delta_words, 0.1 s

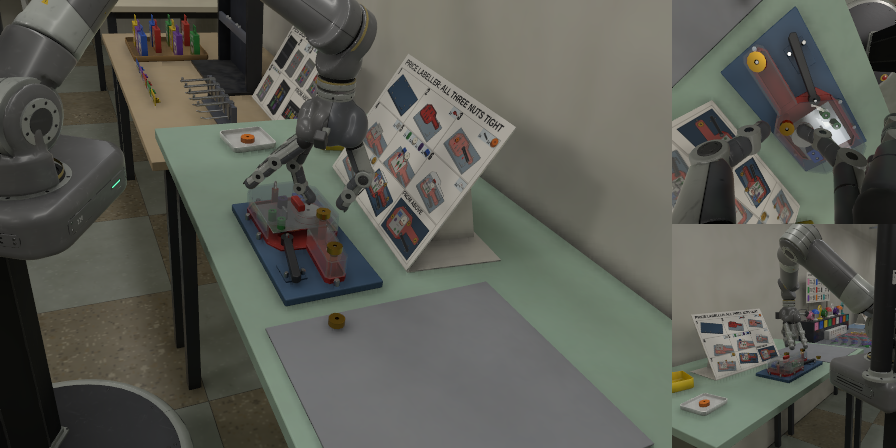R 26 475 896, 0 100 0, -97 0 25, 35, tips 0 -31 176, 30 125 157, 0 28 178, -30 125 157. Base. Camera 1450, 5 51 86, 100 -9 0

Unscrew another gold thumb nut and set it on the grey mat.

R left 2 down 4 away 12 cw 17 open 1t500499500i500500500m500499500r500500500 B500500500
